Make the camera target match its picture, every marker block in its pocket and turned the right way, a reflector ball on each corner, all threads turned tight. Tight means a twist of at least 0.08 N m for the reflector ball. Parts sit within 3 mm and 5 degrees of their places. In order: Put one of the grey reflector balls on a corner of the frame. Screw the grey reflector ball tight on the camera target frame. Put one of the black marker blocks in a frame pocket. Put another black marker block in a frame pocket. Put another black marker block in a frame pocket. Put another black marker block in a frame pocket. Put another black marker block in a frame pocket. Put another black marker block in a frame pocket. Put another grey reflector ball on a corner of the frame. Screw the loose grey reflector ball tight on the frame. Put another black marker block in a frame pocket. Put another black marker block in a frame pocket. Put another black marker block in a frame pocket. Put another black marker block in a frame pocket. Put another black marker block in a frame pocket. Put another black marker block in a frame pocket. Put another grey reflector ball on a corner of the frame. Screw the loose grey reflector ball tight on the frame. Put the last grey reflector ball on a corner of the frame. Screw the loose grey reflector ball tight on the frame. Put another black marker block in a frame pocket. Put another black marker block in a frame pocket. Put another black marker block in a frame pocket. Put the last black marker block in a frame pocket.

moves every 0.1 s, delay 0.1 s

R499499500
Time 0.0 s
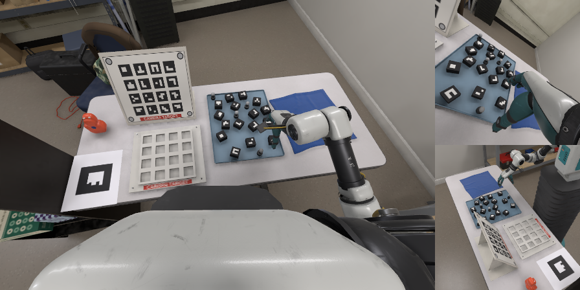C563 R549639333500600500500500600096t515488623i521606624m504606625r487607622l472604602e588616244 E500563

hold
Ri501500500r500489501l500498501
Ri502500500m501500500r500458494l502476507
Rm502500500r502436467l506446496
Rm502500500r503448447l507438468
Ri501500500r502476454l504461454
Rr501496475l502487462
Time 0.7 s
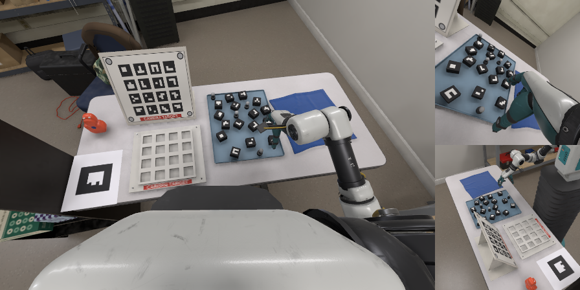C563 R549639333500600500500500600096t515488623i523606624m506606625r489543592l477551599e588616244 E500563

Rr500500493l500501484
Rl501500495
Rr500500498
R497498500500500501500l501500498
R494498500501499502500
R491498500501499504500l500500499
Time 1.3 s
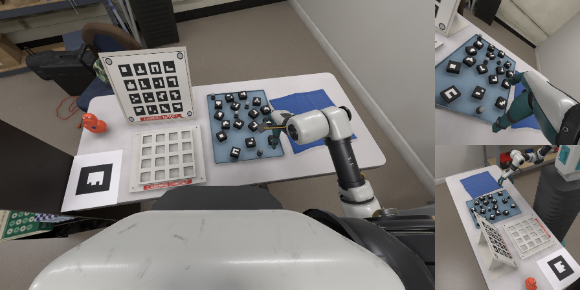C563 R548639333499600500500500600096t515488623i524605624m506606625r490540566l479539560e588616244 E500563

R489499500502498505500
R486498500502498507500
R483497500503498509500
R480495499503498511500
R478494498504498513500
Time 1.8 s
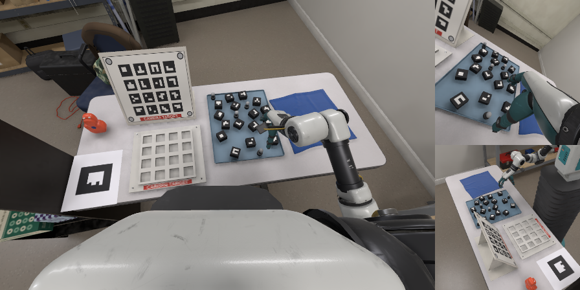C563 R541638333487599504497496600096t515488623i524605624m506606625r490540566l479539560e587616242 E500563

R477492498504498515500
R475490498505498516500
R474487498505498518500
R474484497505499520500
R475481497505500523500
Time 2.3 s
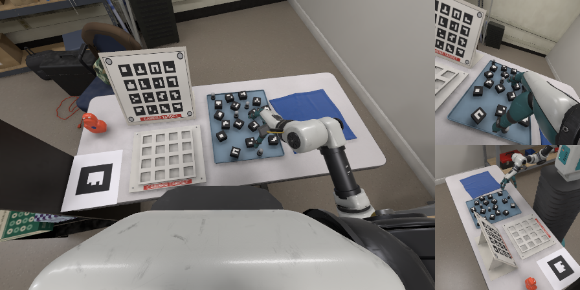C563 R529633332461591510496487599096t515488623i524605624m506606625r490540566l479539560e587617237 E500563

R476477497505501525500
R478473497505503527500
R481469498505504528500
R487467498504506530500
R493464499503508531500
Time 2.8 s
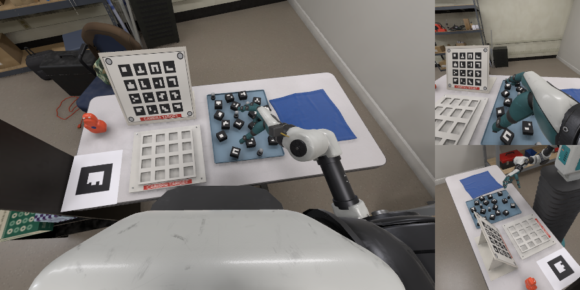C563 R518621331429568518506479598096t515488623i524605624m506606625r490540566l479539560e586617232 E500563

R501462500503510533500
R509462502502512534500
R519465504501514535500
R529467505499517536500
R539473506498519536500
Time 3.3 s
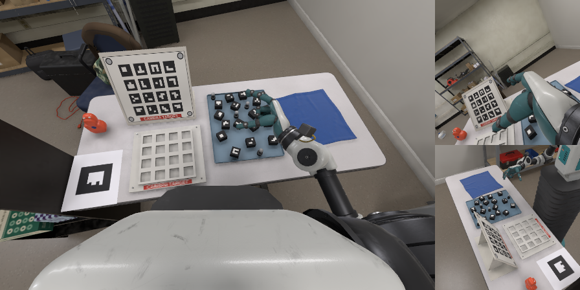C563 R521600333409514538537489592096t515488623i524605624m506606625r490540566l479539560e584616221 E500563

R548481507496522536500
R556492506493524536500
R562502503491526536500
R566514500489528535500
R567527495487529533500
